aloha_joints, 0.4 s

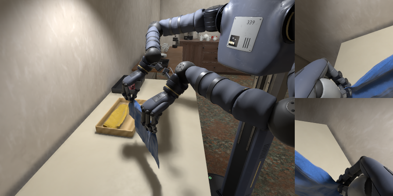R joints 74 53 -100 119 28 -63 81, 511 -180 1048, 6 1 -100, 100 7 6, 0, tips 15 41 124, 24 51 126, 4 52 125, -13 47 122, -28 49 110. L joints 58 29 -82 114 20 -90 84, 500 50 1048, 6 0 -100, -100 -5 -6, 0, tips 17 -37 125, 22 -50 125, 5 -50 126, -13 -47 122, -28 -49 109. Torso joints 884. Base. Camera 675 527 1409, -29 -85 -44, -94 33 -1
[1.007, 0.498, -1.437, 1.987, 0.356, -1.564, 1.475, 0.00, 0.017, -0.037, 0.125, 0.022, -0.050, 0.125, 0.005, -0.050, 0.126, -0.013, -0.047, 0.122, -0.028, -0.049, 0.109, 1.293, 0.921, -1.747, 2.081, 0.495, -1.106, 1.421, 0.00, 0.015, 0.041, 0.124, 0.024, 0.051, 0.126, 0.004, 0.052, 0.125, -0.013, 0.047, 0.122, -0.028, 0.049, 0.110, 0.884, 0.000, 0.000, 0.000]

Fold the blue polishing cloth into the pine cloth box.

[1.006, 0.488, -1.441, 1.988, 0.350, -1.577, 1.482, 0.00, 0.018, -0.066, 0.111, 0.019, -0.032, 0.117, 0.005, -0.042, 0.121, -0.013, -0.047, 0.122, -0.028, -0.049, 0.109, 1.296, 0.934, -1.748, 2.079, 0.502, -1.087, 1.403, 0.00, 0.018, 0.067, 0.111, 0.019, 0.035, 0.118, 0.005, 0.043, 0.121, -0.013, 0.048, 0.122, -0.028, 0.049, 0.109, 0.884, 0.000, 0.000, 0.000]
